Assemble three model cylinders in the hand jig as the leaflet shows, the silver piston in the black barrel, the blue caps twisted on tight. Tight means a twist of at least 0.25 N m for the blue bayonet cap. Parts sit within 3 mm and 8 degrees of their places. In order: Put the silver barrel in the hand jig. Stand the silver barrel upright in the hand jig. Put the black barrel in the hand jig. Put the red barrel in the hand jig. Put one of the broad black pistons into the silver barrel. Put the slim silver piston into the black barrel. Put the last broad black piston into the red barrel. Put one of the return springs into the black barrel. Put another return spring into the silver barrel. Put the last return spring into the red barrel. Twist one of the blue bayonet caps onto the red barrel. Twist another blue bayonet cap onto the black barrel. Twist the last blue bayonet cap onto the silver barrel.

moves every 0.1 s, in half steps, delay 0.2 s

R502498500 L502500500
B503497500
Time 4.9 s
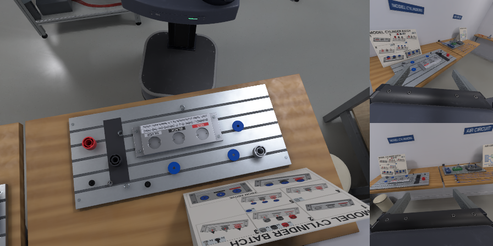C571 R375654430521530407402501479110e423588472 L563645398446533422417493555110e549592496

B511490500
R498502498 B521479500
B531470500
B538463500
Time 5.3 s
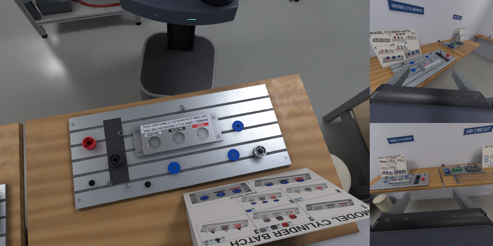C571 R373654428520530407402501479110e421588470 L561645396446533422417493555110e547592495

B542459501
B544457501
B542459500
B538462500
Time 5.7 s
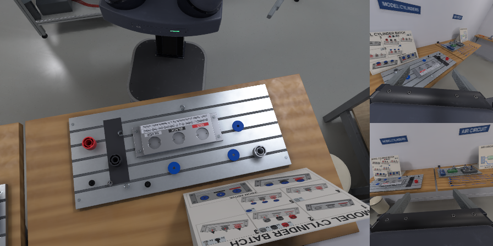C571 R355654413521530407402502479110e405588457 L543645381447533422417494555110e531592481

B530470500
B522479500
B512489500
hold
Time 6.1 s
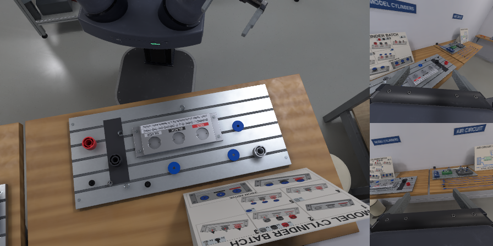C571 R340655400521530407402502479110e388588443 L528645368447534422417494555110e514592467

hold
hold
hold
hold
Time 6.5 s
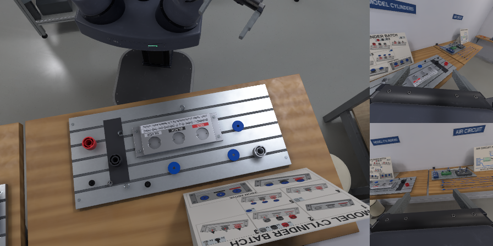C571 R338654398521530407402501479110e385588440 L526645366447533422417493555110e511592465

hold
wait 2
L502504496502498500500
L505510490504496500500
L508520479508494497500
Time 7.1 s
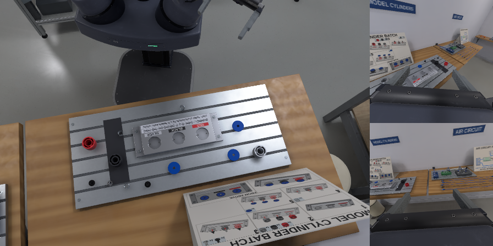C571 R337654398521530407402502479110e385588440 L525645366447533422417494555110e511592465

L512530471512492495500
L515538463516490495500
L516548458519486492500
L518556454521484492500
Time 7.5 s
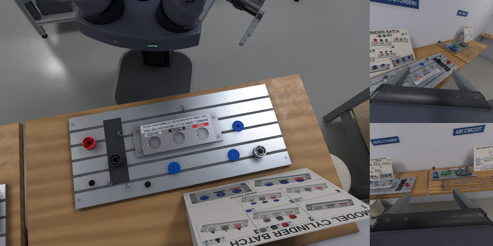C571 R337654398521530407402502479110e385588440 L527649362450539422414492551110e513590462

L518562452523482490500
L520568450523480490500
L518574448523478488500e541486438
L516574450521478488500e542490434
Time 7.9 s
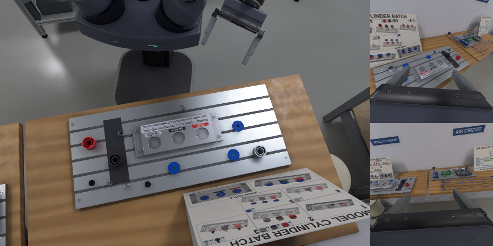C571 R337654398521530407402502479110e385588440 L530660353461553425409490540110e519587453

L512574455519478488500e548494434
L508572459517478488500e554500433
L505568461515476489500e559506435
L501558466511476489500e561512437
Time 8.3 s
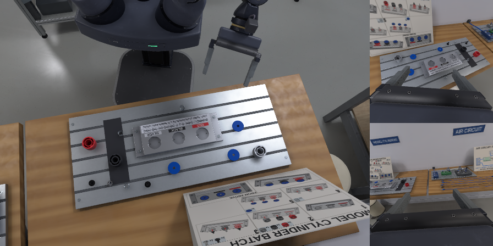C571 R337654398521530407402502479110e385588440 L533675342477567429403493524110e529585439

L497550470507476489500
L494542474505476492500
L492534477503478494500e563528444
L492522481500478496500e560532451
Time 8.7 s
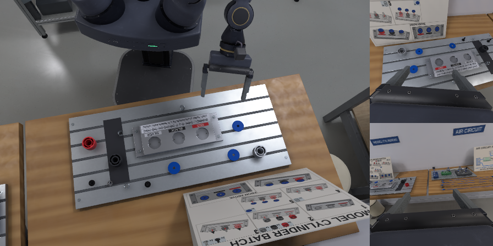C571 R337654398521530407402501479110e385588440 L533687335492574433400498510110e542587426

L495514486498476498500e558534457
L493506489496478498500e555536459
L495500492496480498500e551538465
L497494494494480501500e546536470
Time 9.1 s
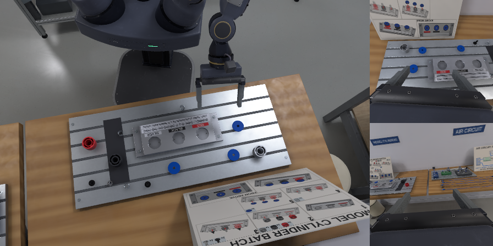C571 R337654398521530407402502479110e385588440 L532694330506575434400502493110e555593415

L500492498494480501500e540536474
L500492500496484500500e536532479
L500492500496486500500e530528481
L502490500496488502500e523522486
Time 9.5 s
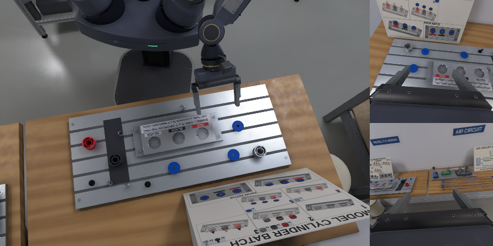C571 R337654398521530407402501479110e385588440 L531694328517573433403502478110e564601408

L502494500496492502500e515516493
L502496502
L500498502
hold
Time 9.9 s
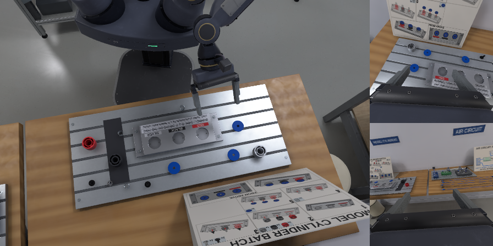C571 R337654398521530407402501479110e385588440 L531692328522571433405500468110e569606406

hold
hold
L515506491500496500495
L530514479500492500485e519524482
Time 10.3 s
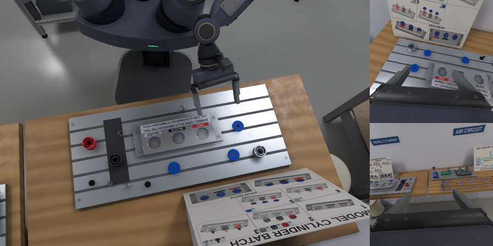C571 R337654398521530407402502479110e385588440 L531692328523571433405500468110e569606406

L547520468500488500500e524536476
L561526459500484500473e526538474
L570530450500482500500e528542472
L576534445502480500486e525546470
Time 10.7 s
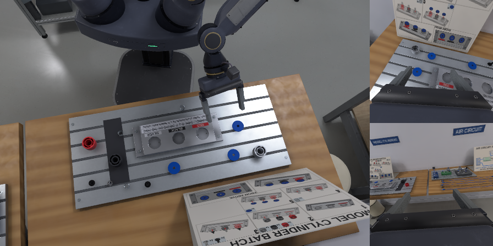C571 R337654398521530407402502479110e385588440 L537694324526571435407500463099e572610403

L582536445502478500500e523548468
L580534445500480500490e521548470
L572530450500482500500
L560528457500484500496
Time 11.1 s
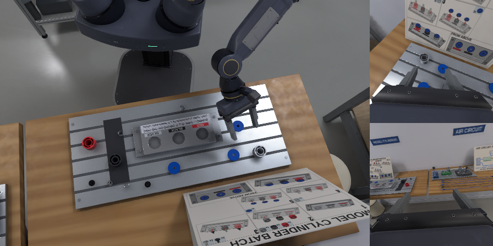C571 R338654398521530407402502479110e385588440 L552702313535572440414500449070e578619397

L547520468500486500500
L534512477500490500500
L519504488
hold
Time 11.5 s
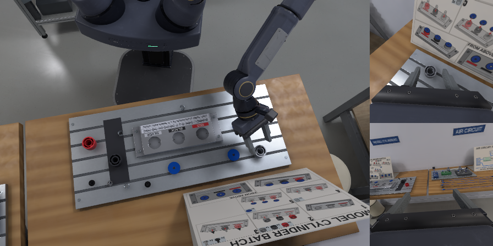C571 R338654398521530407402501479110e385588440 L567708302543572446421501439057e580627391

L500498502498500500500
hold
hold
hold
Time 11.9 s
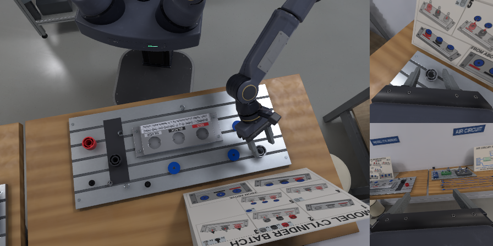C571 R338654398521530407402501479110e385588440 L568709301543572446422500438057e581629390

hold
hold
L500496502
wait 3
L500514498500504500500
L501528494500506500500
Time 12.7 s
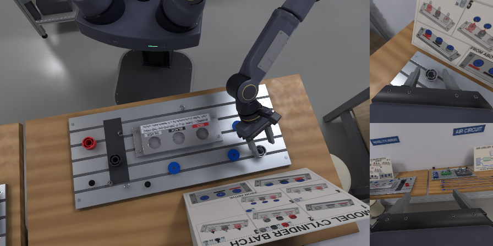C571 R338654398521530407402501479110e385588440 L568708301543572446422500438057e581628390

L504534496
L502528498500502500500
L500520500500502500500
L500514502500500500460
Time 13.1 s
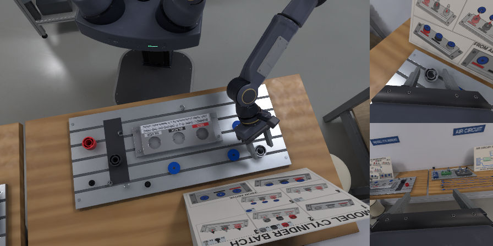C571 R338654398521530407402501479110e385588440 L568714300542572445420500440057e582632389

L500506502500496500460
L500500502500494500460
hold
L500500502500498500460
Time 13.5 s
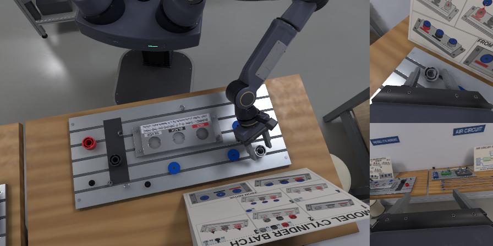C571 R338654398521530407402501479110e385588440 L568717300542572445420500440057e582634387

L500502502500498500490
L500502502500500500490
L500502502500500502490
Le506508503
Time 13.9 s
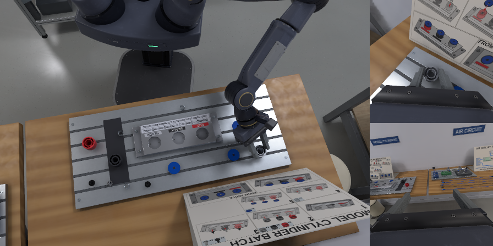C571 R338654398521530407402501479110e385588440 L568717300544572446422501438039e582634387

L500502502500500500500
hold
hold
hold
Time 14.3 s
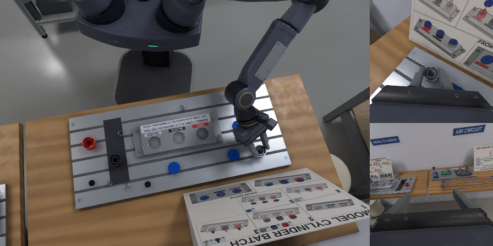C571 R338654398521530407402501479110e385588440 L568717300543572446422500438039e582635387

L500484502
L496464502
L480444504
L456438506500502500500
L424456507500504500500
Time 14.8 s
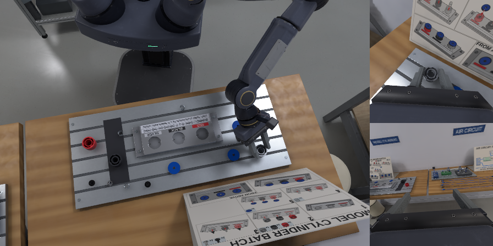C571 R338654398521530407402501479110e385588440 L568715300543572446422500438039e582633388

L400480509500506500500e475496464
L388496510500504500500e474510450
L390498510500504500500e465512445
L388498510500506500500e459512441
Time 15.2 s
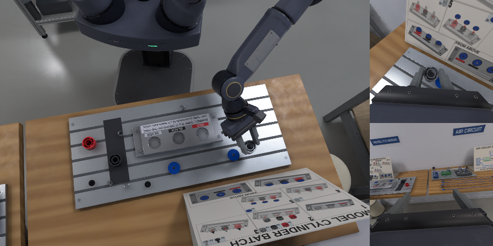C571 R337654398521530407402501479110e385588440 L554705301542572445420500440039e577627385

L391498512500506500500e455514440
L387500512500506500500e446516436
L390500510500504500500e440520437
L390500510500504502500
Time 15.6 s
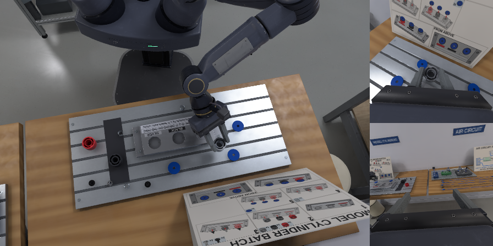C571 R337654398521530407402501479110e385588440 L530705303540572443418500443039e568630373

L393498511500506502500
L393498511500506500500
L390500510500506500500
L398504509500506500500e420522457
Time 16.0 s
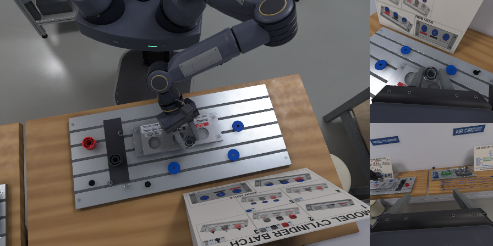C571 R337654398521530407402502479110e385588440 L507705305537572442416500446039e555634360

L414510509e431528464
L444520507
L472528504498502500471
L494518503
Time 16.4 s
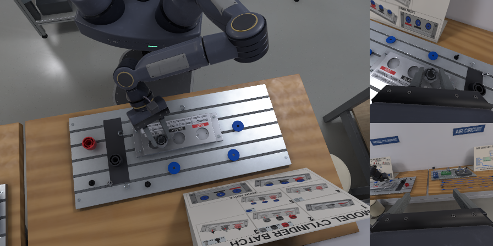C571 R337654398521530407402502479110e385588440 L488705306536572441414501449039e539638351

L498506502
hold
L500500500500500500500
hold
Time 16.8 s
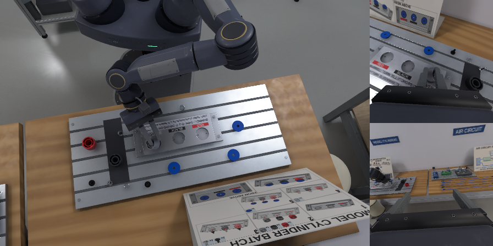C571 R337654398521530407402502479110e385588440 L483709307536572440414500449017e535640349

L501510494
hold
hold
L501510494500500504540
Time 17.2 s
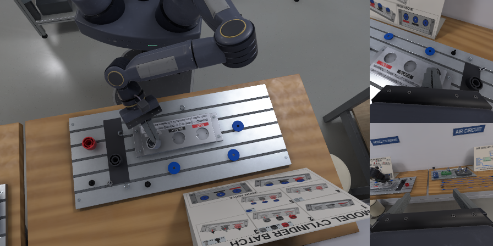C571 R337654398521530407402502479110e385588440 L483708308537571440414502449002e534639349

L501508494500500502540
L501508494500502502540
L504506496500502502540
L504498502500500502536
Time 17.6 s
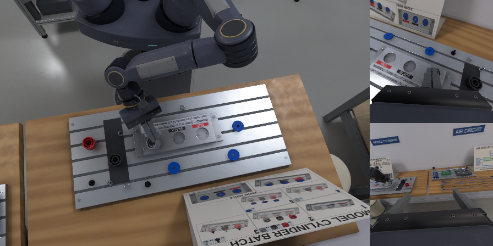C571 R337654398521530407402502479110e385588440 L483708308537571440414502449007e534640349

hold
hold
hold
hold
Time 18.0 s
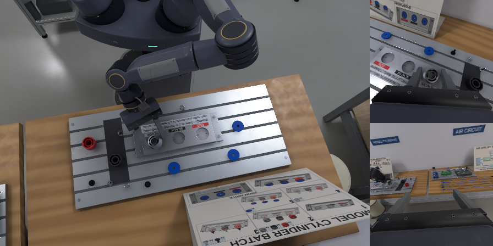C571 R337654398521530407402502479110e385588440 L483709307536572440414501449055e535640349

hold
hold
L504500504
hold
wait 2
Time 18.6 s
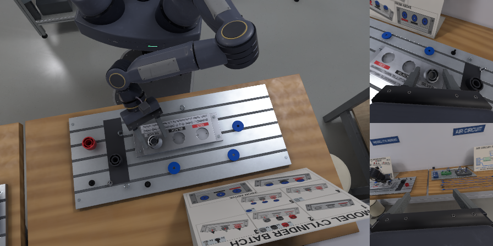C571 R337654398521530407402502479110e385588440 L483709307536572440414501449058e535640349

L498496500501504490500
L496496500502506478497
L494500501503508470500
L492504499505510467500
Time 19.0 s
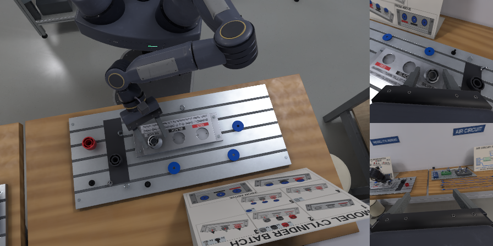C571 R337654398521530407402502479110e385588440 L483709307539570440413506451058e534640349

L494504497508508471500
L496502498506504477500
L500502500503502488500
hold
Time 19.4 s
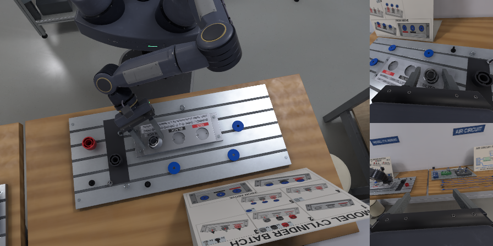C571 R337654398521530407402502479110e385588440 L481709306550563440414526456055e524640347

hold
hold
L504504502
L506508501498500500500
L506512501
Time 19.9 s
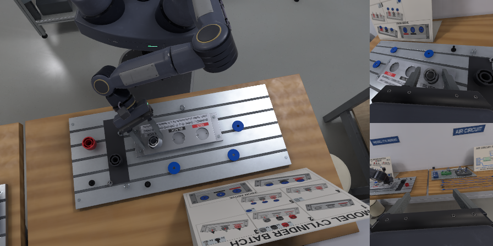C571 R337654398521530407402502479110e385588440 L481710306552562441415530457055e521640347

L506512501
L506508501
L504504502
L502502502
